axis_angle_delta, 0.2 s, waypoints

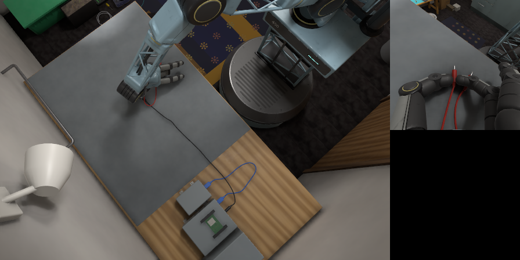R 586 -323 13, -66 -30 -69, -54 82 16, 4, tips 0 -16 158, 30 104 172, 0 11 160, -30 111 167. Camera 831 188 1207, -13 -14 -98, -74 67 0

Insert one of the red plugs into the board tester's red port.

position: 0.7 3.4 1.7; rotation: -0.08 0.02 1.00 7.6; gripper: 0.0; thumb: 0.0 2.3 -1.7; index: 0.0 -0.4 0.2; middle: 0.0 -3.5 -2.9; ring: 0.0 -0.7 0.4
